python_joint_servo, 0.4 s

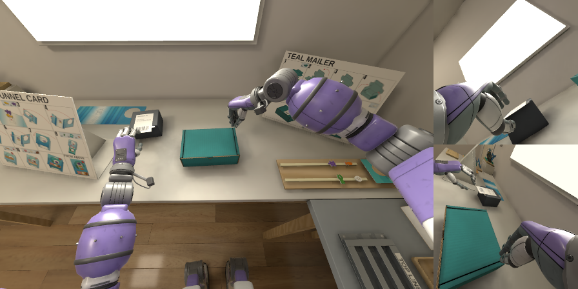R joints 80 43 -61 96 68 -60 2, 546 -104 921, -4 4 -100, 71 71 0, 0, tips 15 43 124, 21 53 126, 4 50 125, -12 51 122. L joints 10 8 8 109 -20 -3 30, 520 276 889, 82 9 -56, -56 -6 -83, 35, tips 15 -22 124, 21 -72 125, 4 -72 125, -12 -72 122. Torso joints 452. Base. Camera 150 -5 1329, 59 -4 -80, -7 -100 0
right.servo_j([1.395, 0.743, -1.070, 1.683, 1.190, -1.041, 0.036])
right.gripper.move(0.000)
right.move_thumb(0.015, 0.043, 0.124)
right.move_index(0.021, 0.053, 0.126)
right.move_middle(0.004, 0.050, 0.125)
right.move_ring(-0.012, 0.051, 0.122)
left.servo_j([0.169, 0.141, 0.132, 1.897, -0.352, -0.056, 0.518])
left.gripper.move(0.035)
left.move_thumb(0.015, -0.022, 0.124)
left.move_index(0.021, -0.072, 0.125)
left.move_middle(0.004, -0.072, 0.125)
left.move_ring(-0.012, -0.072, 0.122)
torso.move(0.452)
base.move(0.000, 0.000, 0.000)

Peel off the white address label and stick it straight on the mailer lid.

right.servo_j([1.395, 0.742, -1.071, 1.684, 1.187, -1.042, 0.040])
right.move_thumb(0.015, 0.048, 0.123)
right.move_index(0.021, 0.051, 0.125)
right.move_middle(0.004, 0.049, 0.124)
left.servo_j([0.204, 0.140, 0.128, 1.854, -0.353, -0.049, 0.515])
left.move_thumb(0.015, -0.021, 0.124)
left.move_ring(-0.012, -0.073, 0.122)
